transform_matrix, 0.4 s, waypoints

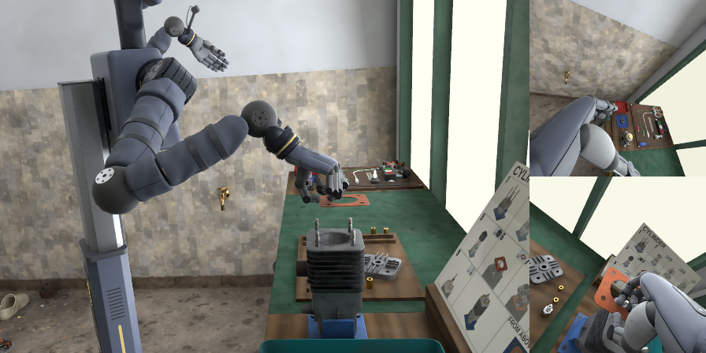R 254 -593 265, 7 -7 -99, 82 -56 10, 5, tips 17 32 105, 19 59 108, 6 44 70, -10 41 62, -22 40 56. L 479 371 555, 64 -54 -54, -44 -84 32, 96, tips 15 12 123, 21 -106 124, 4 -106 125, -13 -107 122, -28 -104 102. Base. Camera -273 -1347 576, 45 86 -26, 88 -48 -7
right matrix: 0.564 0.822 0.073 0.254 0.825 -0.560 -0.072 -0.593 -0.018 0.101 -0.995 0.265; gripper: 0.005; thumb: 0.017 0.032 0.105; index: 0.019 0.059 0.108; middle: 0.006 0.044 0.070; ring: -0.010 0.041 0.062; little: -0.022 0.040 0.056
left matrix: 0.629 -0.443 0.639 0.479 -0.038 -0.838 -0.544 0.371 0.777 0.318 -0.544 0.555; gripper: 0.096; thumb: 0.015 0.012 0.123; index: 0.021 -0.106 0.124; middle: 0.004 -0.106 0.125; ring: -0.013 -0.107 0.122; little: -0.028 -0.104 0.102
base: 0.000 0.000 0.000

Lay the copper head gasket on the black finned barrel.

right matrix: 0.550 0.834 0.035 0.202 0.833 -0.551 0.047 -0.634 0.058 0.004 -0.998 0.260; gripper: 0.003; thumb: 0.018 0.032 0.105; index: 0.019 0.057 0.106; middle: 0.006 0.044 0.071; little: -0.021 0.039 0.056
left matrix: 0.629 -0.443 0.639 0.479 -0.038 -0.838 -0.544 0.371 0.776 0.317 -0.544 0.555
